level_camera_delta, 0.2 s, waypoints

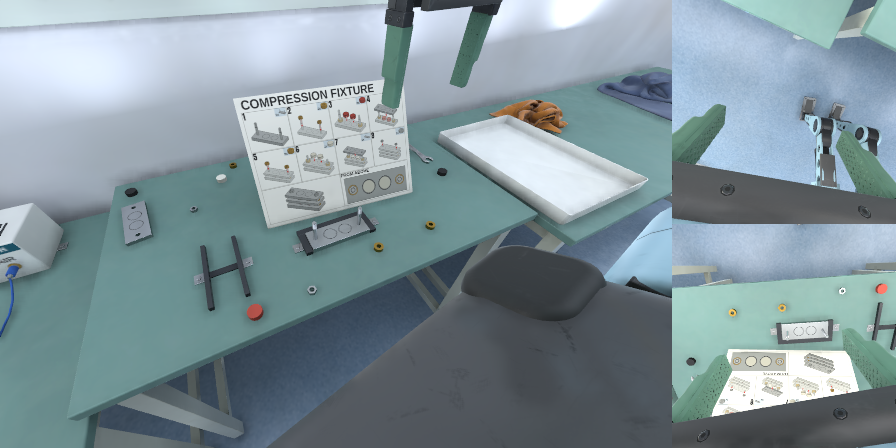R 111 106 333, 0 100 0, -83 0 -56, 110. L -430 303 -108, 0 100 0, 83 0 56, 110. Base. Head -34 46. Camera 477, 0 72 69, 100 0 0

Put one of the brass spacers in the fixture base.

R521502509501500501500 L500500500 B500500500
